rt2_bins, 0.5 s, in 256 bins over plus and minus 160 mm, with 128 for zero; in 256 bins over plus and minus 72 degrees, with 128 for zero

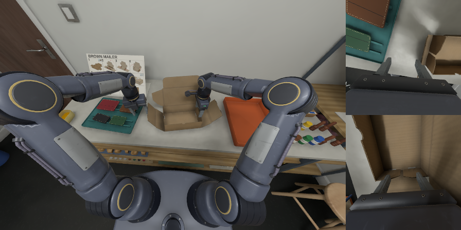R 524 -141 84, 0 0 -100, 99 14 0, 72. L 462 211 122, 1 -8 -100, 15 -99 8, 66. Base. Camera 45 4 649, 61 3 -79, 4 -100 0

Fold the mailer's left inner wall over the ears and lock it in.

0 128 128 128 128 128 128 88 139 74 140 124 121 129 101 128 128 128
